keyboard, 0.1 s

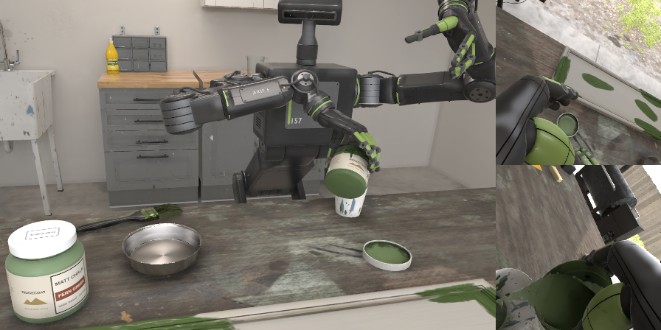R 253 313 887, 10 95 -29, 85 -23 -47, 93, tips 15 -11 123, 21 102 125, 4 93 126, -12 95 121, -28 106 101. L 390 50 888, -80 47 -37, -56 -36 74, 96, tips 15 12 123, 21 -106 124, 4 -106 125, -13 -107 122, -28 -104 102. Camera 1251, 1 34 94, 100 -4 0

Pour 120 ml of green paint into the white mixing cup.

R> k1 x15
